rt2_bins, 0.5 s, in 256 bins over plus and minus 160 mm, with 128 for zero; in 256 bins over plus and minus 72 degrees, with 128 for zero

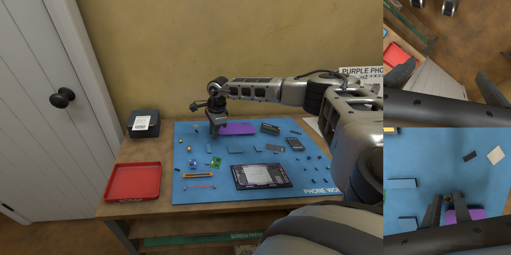R 473 -413 25, 0 0 -100, 94 -34 0, 23. L 300 150 305, 0 0 -100, 0 100 0, 110. Base. Head -35 39. Camera 110 -49 476, 63 -44 -64, -57 -82 0

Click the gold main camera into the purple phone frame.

0 128 128 128 128 128 128 233 128 128 128 128 128 128 0 128 128 128 128 128
